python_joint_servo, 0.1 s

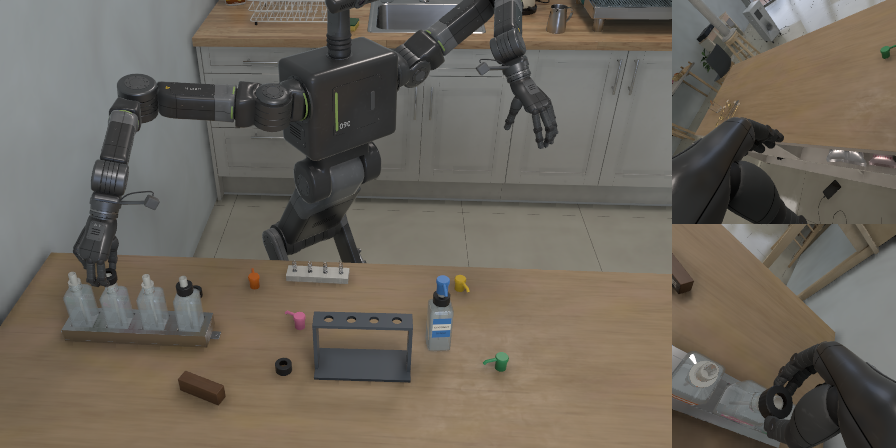R joints 75 124 -86 94 80 -55 21, 141 -743 1048, -19 -1 -98, 67 -73 -13, 30, tips 16 22 124, 23 68 125, 6 66 126, -10 43 56, -22 41 51. L joints -16 124 28 125 90 -55 58, 405 275 1188, 0 0 -100, -100 0 0, 96, tips 15 12 123, 21 -106 124, 4 -106 125, -13 -107 122, -28 -104 102. Torso joints 374. Base. Camera 1427 -980 2014, -68 45 -57, 57 82 -2
right.servo_j([1.303, 2.163, -1.496, 1.638, 1.392, -0.961, 0.360])
right.gripper.move(0.030)
right.move_thumb(0.016, 0.022, 0.124)
right.move_index(0.023, 0.068, 0.125)
right.move_middle(0.006, 0.066, 0.126)
right.move_ring(-0.010, 0.043, 0.056)
right.move_little(-0.022, 0.041, 0.051)
left.servo_j([-0.273, 2.161, 0.484, 2.189, 1.573, -0.953, 1.016])
left.gripper.move(0.096)
left.move_thumb(0.015, 0.012, 0.123)
left.move_index(0.021, -0.106, 0.124)
left.move_middle(0.004, -0.106, 0.125)
left.move_ring(-0.013, -0.107, 0.122)
left.move_little(-0.028, -0.104, 0.102)
torso.move(0.374)
base.move(0.000, 0.000, 0.000)

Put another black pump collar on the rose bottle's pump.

right.servo_j([1.309, 2.171, -1.507, 1.640, 1.394, -0.948, 0.356])
right.gripper.move(0.015)
right.move_thumb(0.017, 0.035, 0.122)
right.move_index(0.023, 0.062, 0.124)
right.move_middle(0.006, 0.059, 0.123)
right.move_little(-0.021, 0.041, 0.052)
